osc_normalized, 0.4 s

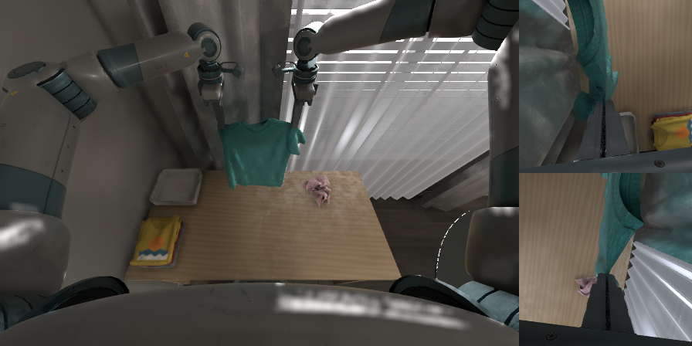R 660 -134 1231, -1 0 -100, 100 0 -1, 2. L 659 141 1230, -1 0 -100, -100 -1 1, 3. Base. Head 0 54. Camera 131 0 1658, 58 0 -82, 0 -100 0

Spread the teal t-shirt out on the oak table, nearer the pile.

[0.339, -0.020, -0.065, 0.000, 0.000, 0.000, 1.00, 0.338, 0.021, -0.054, 0.000, 0.000, 0.000, 0.97, 0.000, 0.000, 0.000, 0.000, 0.000]
